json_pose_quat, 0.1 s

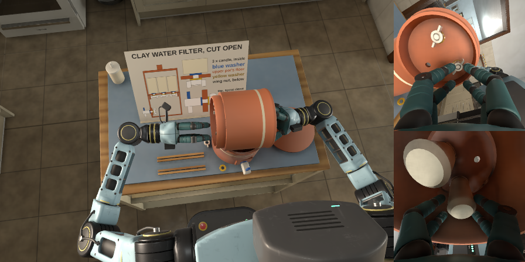R 391 -62 1097, -18 96 19, -55 6 -83, 49, tips 19 -32 131, 19 33 131, -19 33 131, -19 -32 131. L 394 98 1106, -6 -100 -2, -40 1 92, 13, tips 19 14 131, 19 -14 131, -19 -15 131, -19 15 131. Base. Camera 116 150 1941, 32 -3 -95, -11 -99 0
{"right": {"position": [0.391, -0.062, 1.097], "rotation": [0.718, -0.626, 0.117, 0.282], "gripper": 0.049, "thumb": [0.019, -0.032, 0.131], "index": [0.019, 0.033, 0.131], "middle": [-0.019, 0.033, 0.131], "ring": [-0.019, -0.032, 0.131]}, "left": {"position": [0.394, 0.098, 1.106], "rotation": [0.689, 0.695, -0.168, 0.122], "gripper": 0.013, "thumb": [0.019, 0.014, 0.131], "index": [0.019, -0.014, 0.131], "middle": [-0.019, -0.015, 0.131], "ring": [-0.019, 0.015, 0.131]}, "base": [0.000, 0.000, 0.000]}

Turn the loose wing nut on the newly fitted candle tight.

{"right": {"position": [0.391, -0.062, 1.101], "rotation": [0.707, -0.618, 0.119, 0.323], "gripper": 0.048, "thumb": [0.018, -0.033, 0.131], "index": [0.019, 0.032, 0.131], "middle": [-0.019, 0.032, 0.131], "ring": [-0.019, -0.033, 0.131]}, "left": {"position": [0.394, 0.097, 1.105], "rotation": [0.644, 0.650, -0.294, 0.277], "gripper": 0.011, "index": [0.019, -0.013, 0.131], "middle": [-0.019, -0.013, 0.131], "ring": [-0.019, 0.013, 0.131]}}
